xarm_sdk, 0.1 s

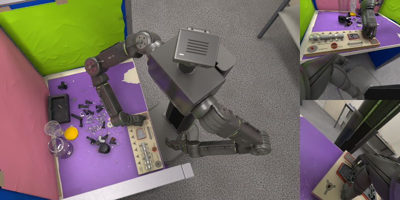R 233 -74 23, -1 -1 -100, -92 39 0, 32, tips 12 8 91, 13 69 91, 5 37 57, -8 34 50, -18 35 45. L 120 127 41, -48 -49 -73, -88 30 38, 81, tips 13 10 103, 18 -89 104, 3 -90 105, -11 -90 102, -24 -88 86. Base. Camera 457 249 1385, -25 -26 -93, -79 61 4
right.set_servo_cartesian([233.2, -74.4, 23.0, 180.0, -0.9, -112.6])
right.set_gripper_position(337)
right.move_thumb(12.2, 8.0, 91.4)
right.move_index(13.0, 68.6, 91.3)
right.move_middle(5.2, 36.6, 56.6)
right.move_ring(-8.4, 34.2, 50.1)
right.move_little(-18.4, 34.7, 44.7)
left.set_servo_cartesian([120.4, 127.0, 41.2, 152.5, -35.1, -92.4])
left.set_gripper_position(850)
left.move_thumb(12.7, 10.4, 103.3)
left.move_index(17.7, -89.0, 104.3)
left.move_middle(3.3, -89.5, 105.2)
left.move_ring(-10.5, -90.1, 102.1)
left.move_little(-23.7, -87.9, 85.7)
base.move(0.0, 0.0, 0.0)

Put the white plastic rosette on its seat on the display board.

right.set_servo_cartesian([233.1, -74.4, 23.1, 180.0, -0.9, -112.6])
right.set_gripper_position(324)
right.move_thumb(12.8, 9.4, 90.7)
right.move_index(12.4, 68.6, 91.3)
right.move_middle(5.2, 36.6, 61.6)
right.move_ring(-8.5, 34.1, 52.5)
right.move_little(-18.3, 33.7, 47.7)
left.set_servo_cartesian([120.3, 127.1, 41.2, 152.6, -35.0, -92.4])
base.move(-0.1, -0.1, 0.0)
